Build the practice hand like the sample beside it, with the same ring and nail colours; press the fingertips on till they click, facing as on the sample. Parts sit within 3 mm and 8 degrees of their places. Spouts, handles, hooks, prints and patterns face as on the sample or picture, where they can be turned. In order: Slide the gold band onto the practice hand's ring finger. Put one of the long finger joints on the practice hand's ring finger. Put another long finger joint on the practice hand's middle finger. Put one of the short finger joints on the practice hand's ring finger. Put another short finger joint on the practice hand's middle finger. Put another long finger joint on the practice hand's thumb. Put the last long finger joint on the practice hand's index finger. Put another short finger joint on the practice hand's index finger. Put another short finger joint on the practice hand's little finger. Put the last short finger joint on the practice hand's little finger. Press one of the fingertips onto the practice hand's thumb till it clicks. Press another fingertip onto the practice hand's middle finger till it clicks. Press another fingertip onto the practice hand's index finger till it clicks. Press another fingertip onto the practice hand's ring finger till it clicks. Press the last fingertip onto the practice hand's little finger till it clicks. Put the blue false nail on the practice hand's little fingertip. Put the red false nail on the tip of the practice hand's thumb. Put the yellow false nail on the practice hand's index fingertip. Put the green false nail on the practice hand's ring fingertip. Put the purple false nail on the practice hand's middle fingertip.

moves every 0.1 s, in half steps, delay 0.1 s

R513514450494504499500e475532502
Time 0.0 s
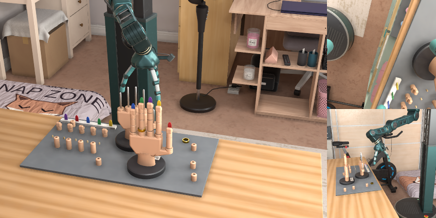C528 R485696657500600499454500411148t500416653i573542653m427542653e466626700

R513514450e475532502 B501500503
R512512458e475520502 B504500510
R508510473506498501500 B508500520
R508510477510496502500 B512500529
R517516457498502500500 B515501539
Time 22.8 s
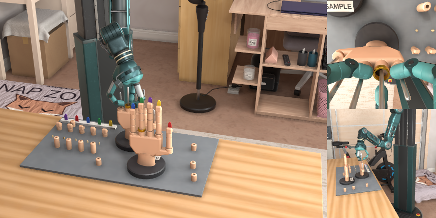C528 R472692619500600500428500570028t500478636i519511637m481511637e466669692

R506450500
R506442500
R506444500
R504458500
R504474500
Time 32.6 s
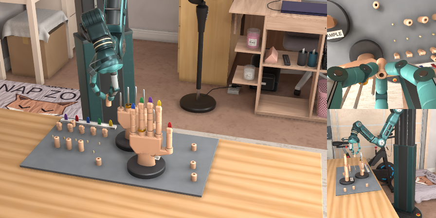C528 R458677611500600500443500582012t500486651i513507651m488507651e461662678

R562448533502526500500
R564464535502522500500
R548484525502514500500
R528498512502508502500
R512504504i488492493m512492493
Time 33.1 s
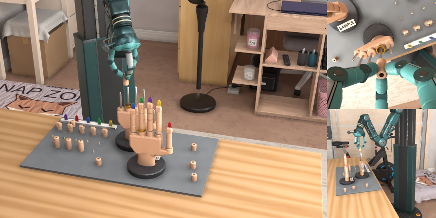C528 R471664618501600499462501593012t500486651i513507651m488507651e469661676

hold
hold
Ri488492493m511492493
R506502502i488492493m511492493
Ri488491493m511492493
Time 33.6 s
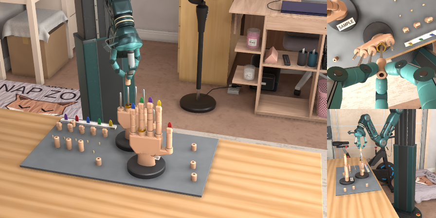C528 R472664619500600500464500593012t500486651i513507651m488507651e470661676

R506506500500492500500i488491493m511492494
R504516498500480500500i488491493m511492494
R504524498500470500500i488491493m511492494
R504526500500466500500i488491493m511492493
R504524500500466502500i488491493m511492493
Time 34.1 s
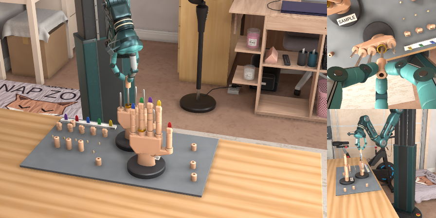C528 R472667619500600500449500586012t500486651i513507651m488507651e468662677

R506526500500464502500i488491493m511492493
R506530500498470500500i488491493m511492493
R504540500498482502500i488491493m511492494
R504546502500492506500i488491493m511492494
R506548502500498508500i488491493m511492494
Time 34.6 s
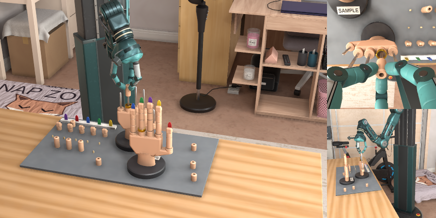C528 R472676619499600499429500571012t500486651i513507651m488507651e466664681

R508544502498500506500i488491493m511492493
R506532500498500504500i488491493m511492493
R504518500i488491492m511492493
Ri488491492m511492493
Ri488491493m511492494
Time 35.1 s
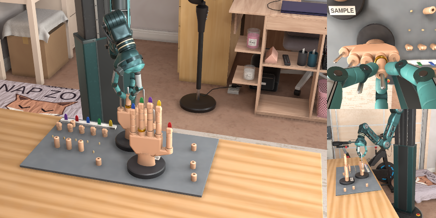C528 R472683619495600498429498570012t500486651i513507651m488507651e467667687

R506506500i489491493m511492494
Ri489491493m511492494
R504502500i488491493m511491494
R504496500i488490493m511491494
R504494500504500498500i489490493m511491493
R504498500508500492500i488490493m511491493
R502506500510500490500i488490492m511491493
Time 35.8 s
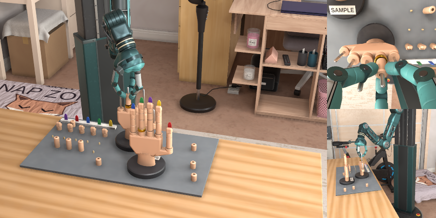C528 R472682619496600499429498570012t500486651i513507651m488507651e467666686

R504512500i488490492m511491493
R504512500i488490492m511491493
R506508502i489490493m511491493
Ri489490493m511491493
Ri489490493m511491493
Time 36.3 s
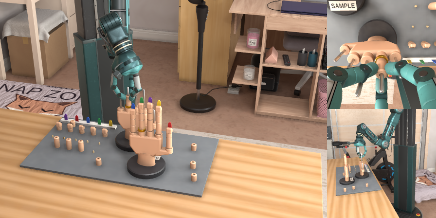C528 R472684619501600504429498570012t500486651i513507651m488507651e466666685

Ri489490493m511491493
Ri489490493m511491493
Ri489490493m511491493
R506502500i489490493m511491493
Ri489490493m511491493
R506502500i489490493m511491493
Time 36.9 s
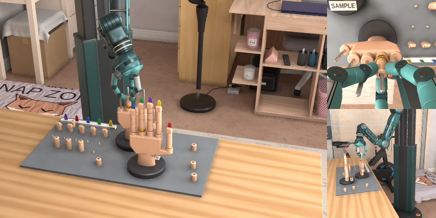C528 R472684619501600503429498570012t500486651i513507651m488507651e466666685

Ri489490493m511491493
Ri489490493m511491493
Rt500508496i490491494m509492494
R506506502496500502500t500506498i493492496m506493496
R506510502492500502500t500504498i495495497m504496497
Rt500502499i498498499m502498499
Rt500500499i500500499m499500500
